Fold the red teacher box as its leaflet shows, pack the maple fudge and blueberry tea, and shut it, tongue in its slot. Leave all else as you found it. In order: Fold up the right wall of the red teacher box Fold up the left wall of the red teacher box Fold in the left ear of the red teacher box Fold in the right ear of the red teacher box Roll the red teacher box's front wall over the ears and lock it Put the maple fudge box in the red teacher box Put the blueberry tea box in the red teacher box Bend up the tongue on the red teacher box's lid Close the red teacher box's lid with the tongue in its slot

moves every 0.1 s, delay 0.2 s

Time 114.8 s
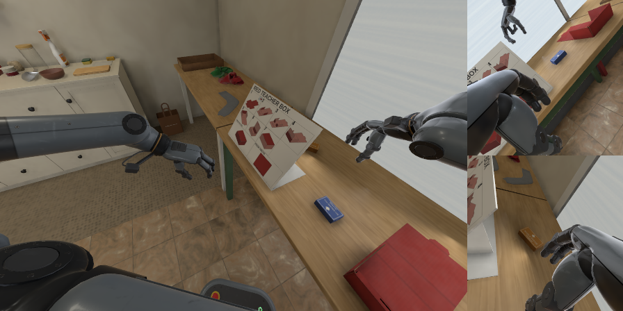C546 R598583342483598504523500597064t517506624i527587625m506587625r487540566e626532228 L471599330521598501402521493050t517486623i527420624m506420624r487460567e381526270 E511546

R523528533503510507500
R515524539504510507500t500498500i500503500m500503500
R509522543504510507500
R506520546504510507500
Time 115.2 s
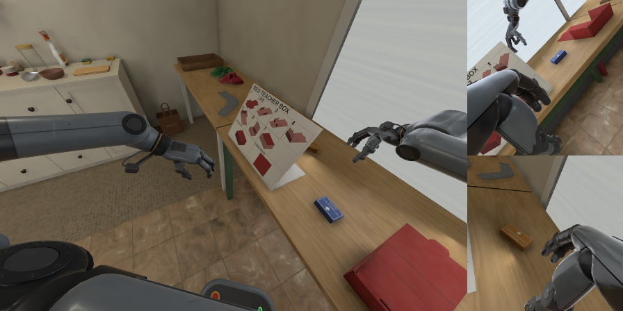C546 R609596354473596510536501593070t516503624i527590625m506590625r487540566e627542236 L471599330521598501402521493050t517486623i527420624m506420624r487460567e380526270 E511546

R505519546504511506500
R503519546505510506500t500496500i500503500m500503500e485523536
R499519545505509505500i500504500m500504500
R494521543504507504500m500503500
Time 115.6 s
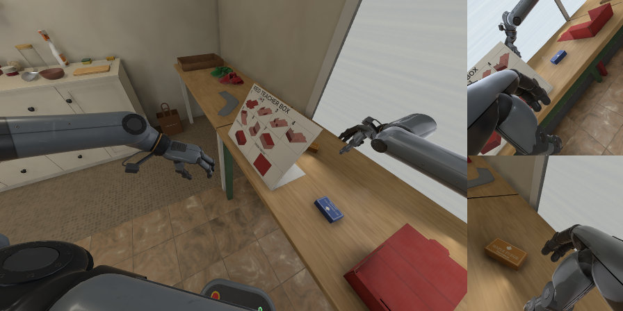C546 R612605373465592519550501587074t516502624i528592625m506593625r487540566e624555251 L471599329521598501402521493050t517486623i527420624m506420624r487460567e380526270 E511546

R483525537502504502500i500501500
R475525530
R481515517
R493505505
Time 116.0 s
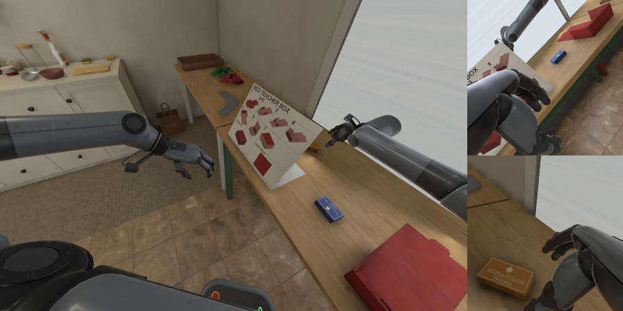C546 R609614391461588526557501582081t516498624i528596625m506596625r487540566e615564267 L471598329521598501402521493050t517486623i527420624m506420624r487460567e381526270 E511546

R500500500
hold
R499502502t501501500i500498500m500498500
R493512507t501504501
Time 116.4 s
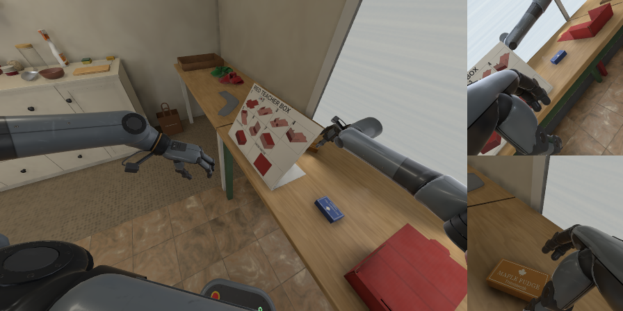C546 R605618396462588527558500582081t516498624i528596625m506596625r487540566e611566272 L471598330521598501402521493050t517486623i527420624m506420624r487460567e381526270 E511546

R487522513500501500500t500501500i500498500
R486526515t500503500i500497500m500496500
R487524514t500501499i500497500m500497500
R490520509t500502499
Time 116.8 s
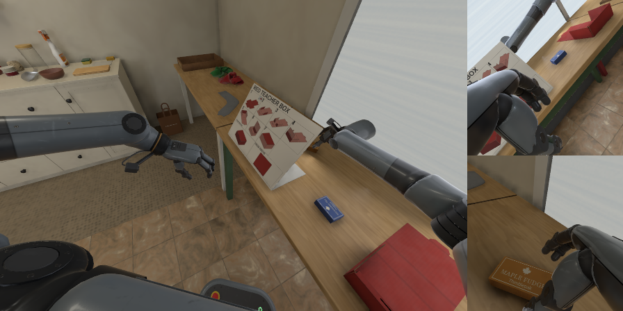C546 R602623398462588527558500581077t517500624i528594625m506594625r487540566e607569275 L471598330521598501402521493050t517486623i527420624m506420624r487460567e381526270 E511546

R492515506t500507501i500495501m500496500r500500499
R496509503t500501500i500499500m500499500r500500501
hold
Rm500502500r500500501
